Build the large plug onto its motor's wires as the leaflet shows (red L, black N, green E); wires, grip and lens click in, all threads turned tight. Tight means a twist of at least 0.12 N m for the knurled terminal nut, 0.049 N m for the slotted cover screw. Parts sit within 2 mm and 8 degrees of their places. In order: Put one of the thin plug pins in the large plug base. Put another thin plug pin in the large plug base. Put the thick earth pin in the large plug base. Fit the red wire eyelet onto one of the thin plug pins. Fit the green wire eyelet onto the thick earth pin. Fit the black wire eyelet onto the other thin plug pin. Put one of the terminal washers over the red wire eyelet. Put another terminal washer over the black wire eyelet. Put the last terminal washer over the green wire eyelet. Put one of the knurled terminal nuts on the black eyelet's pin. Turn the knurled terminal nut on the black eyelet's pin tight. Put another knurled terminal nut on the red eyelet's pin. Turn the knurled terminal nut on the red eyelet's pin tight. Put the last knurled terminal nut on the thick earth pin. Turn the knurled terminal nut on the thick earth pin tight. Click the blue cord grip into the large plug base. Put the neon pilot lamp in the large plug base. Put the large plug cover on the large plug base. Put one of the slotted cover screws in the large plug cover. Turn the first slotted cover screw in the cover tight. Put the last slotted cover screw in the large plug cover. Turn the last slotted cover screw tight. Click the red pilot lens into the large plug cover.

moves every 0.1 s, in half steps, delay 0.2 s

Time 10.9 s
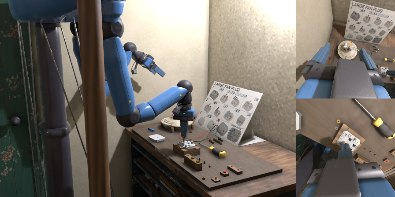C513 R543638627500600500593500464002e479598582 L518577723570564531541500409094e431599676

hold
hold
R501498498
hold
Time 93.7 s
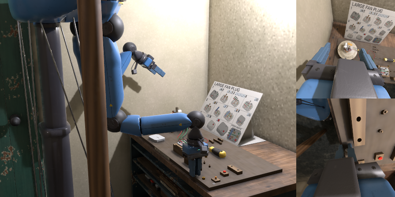C513 R546658565500600500591500541017e466600571 L518577723570564531541500409094e431599676

R500506500505500489500
R500504500502500492500
hold
R502504501
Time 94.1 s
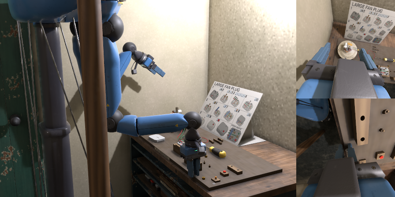C513 R545658565506600503591494541017e462600572 L518577723570564531541500409094e431599676

hold
hold
R502504501500500500493
hold
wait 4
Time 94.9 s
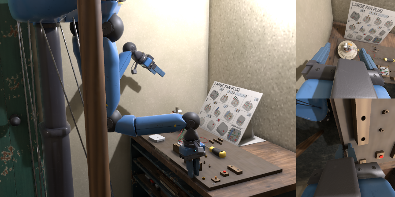C513 R545658565506600503591493541013e462600572 L518577723570564531541500409094e431599676

hold
hold
R502506501502500494500
R502504501505500489500
hold
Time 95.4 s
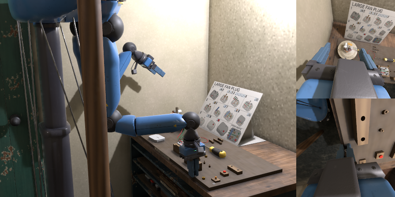C513 R545658565507600503591492541011e462600572 L518577723570564531541500409094e431599676

R501502498
R503498499499500504500
R504494501495500509500
R508492502494500513500
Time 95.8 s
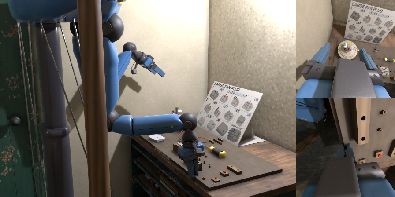C513 R545658565510599505591489541011e460600572 L518577723570564531541500409094e431599676

R510490503493500517500
R506492502495500511500
hold
hold
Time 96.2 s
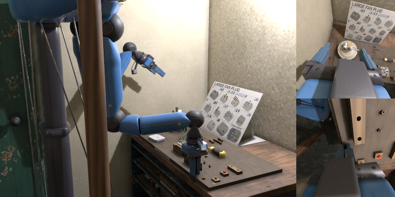C513 R547657565500600500591500541011e467600571 L518577723570564531541500409094e431599676

R500498500500500500500
hold
hold
R502498501
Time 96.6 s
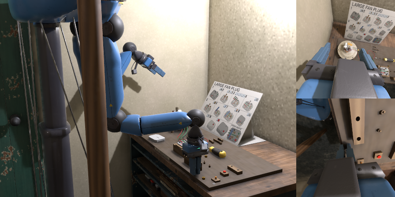C513 R547656565500600500591500541011e467600571 L518577723570564531541500409094e431599676

R501490503
R500472513500502500500
R498454527500506500500
R500434548500510500500
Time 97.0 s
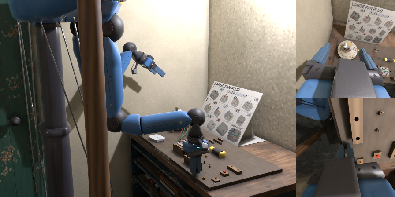C513 R547654567500600500592500540011e467600571 L518577723570564531541500409094e431599676

R499426571500514500500
R500440594501516498500
R501464613503516499500
R500484623502516501500
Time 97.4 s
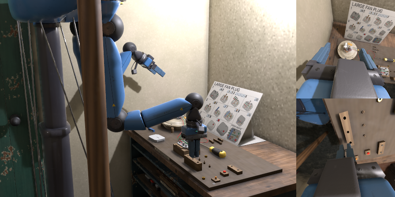C513 R547641578501600499595499533011e468600572 L518577723570564532541500409094e431599676

R501496626502516501500
R499502625503516499500
R500504623503514499500
R499510611503514499500
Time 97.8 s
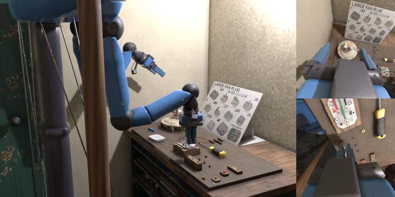C513 R547637609502600500598498519011e476599576 L518577723570564532541500409094e431599676

R501516592503512499500
R500524561502508501500
R501528532
R501518511
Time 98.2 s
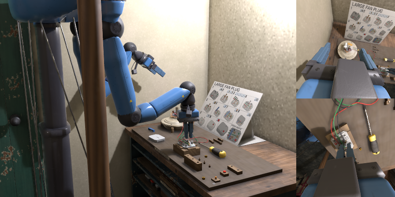C513 R547641628503600500599497511011e482597583 L518577723570564531541500409094e431599676

R499506502
hold
hold
hold
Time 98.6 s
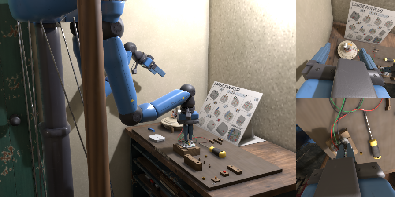C513 R547643630502600500599497511011e482597584 L518577723570564531541500409094e431599676

R500504500
R501506498
R501506498
R500506500
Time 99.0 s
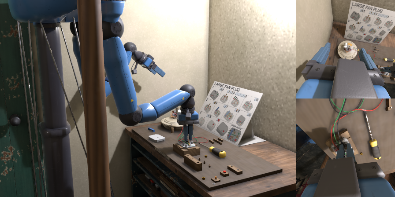C513 R547644630503600500599497511011e482597584 L518577723570564531541500409094e431599676

hold
hold
hold
R500500500498500499503
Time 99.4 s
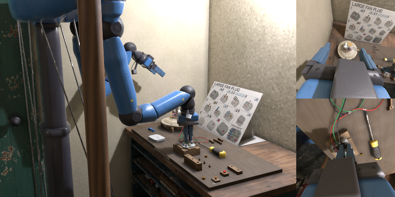C513 R547645630503600500599497511011e482597584 L518577723570564531541500409094e431599676

hold
hold
hold
hold
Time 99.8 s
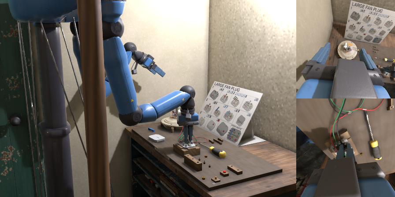C513 R547645630503600500599497511011e482597584 L518577723570564531541500409094e431599676

hold
hold
R498490499
R499482496500504500500
R503478482502526501503
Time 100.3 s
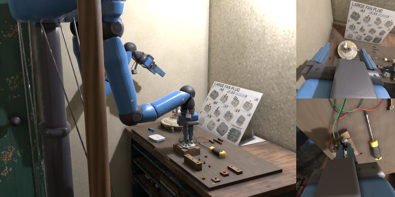C513 R547645630503600500599497511014e482597584 L518577723570564531541500409094e431599676

R506478466502550501500
R507480452502568501500
R508486442502582501500
R509490438502588501500
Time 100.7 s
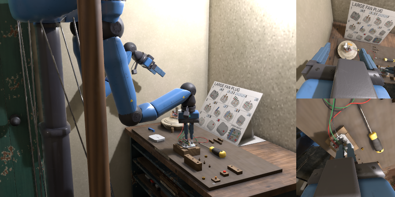C513 R548640625503600500599497485016e481598581 L518577723570564531541500409094e431599676

R511494438502588501500
R511498438502588501500
R509500438500588500500
R509500438500588500500
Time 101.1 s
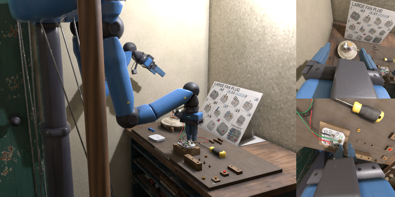C513 R550638611502600501568499426017e478598577 L518577723570564531541500409094e431599676

R509500438502588501500
R509498438502588501500
R511498438502588501500
R511500438500588500500
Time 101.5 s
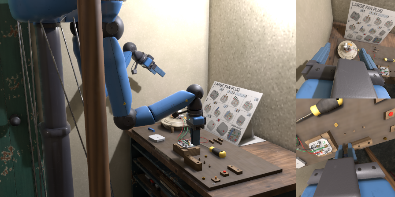C513 R552638597502600500506500400017e477599575 L518577723570564531541500409094e431599676

R509500438499588502500
R509500438502588501500
R511500438500588500500
R509500438500588500500
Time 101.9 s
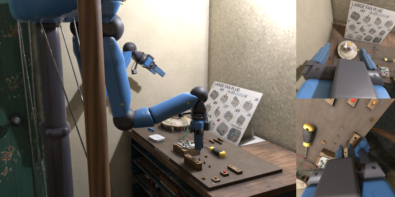C513 R554638583501600500442501418017e477599573 L518577723570564531541500409094e431599676

R509500436500590500500
R511500438500588500500
R511500438500588500500
R510504440500588500500
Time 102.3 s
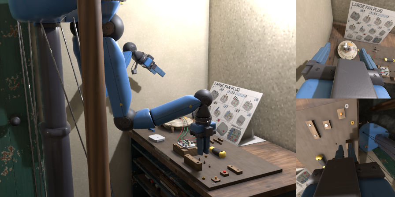C513 R556638569501600500404501474017e479599571 L518577723570564531541500409094e431599676

R509512442499588502500
R508522446499588502500
R508528448500588500500
R507534452500588500500
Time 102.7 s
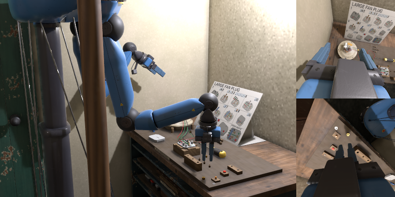C513 R558640558500600500405500532017e481598569 L518577723570564531541500409094e431599676

R505538456500584500500
R504540468498560499500
R503534482498534499500
R502520494498514499500
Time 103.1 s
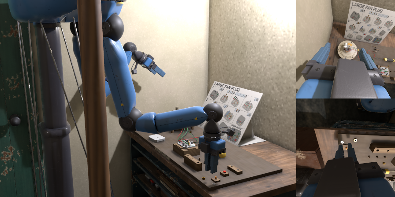C513 R560648546500600501450499587017e483598566 L518577723570564531541500409094e431599676

hold
R497500501500500500500
hold
hold
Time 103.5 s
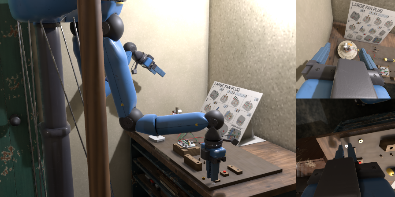C513 R560652545500600500459500591017e483598566 L518577723570564531541500409094e431599676

hold
R500516500
R500532500
R498530499
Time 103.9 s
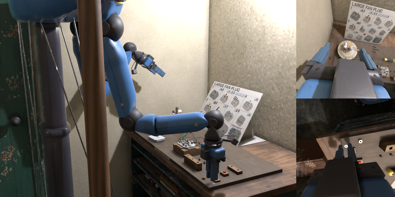C513 R560654545500600500459500591017e483598566 L518577723570564531541500409094e431599676

R498520499
R502510494
R505504489
R505504489
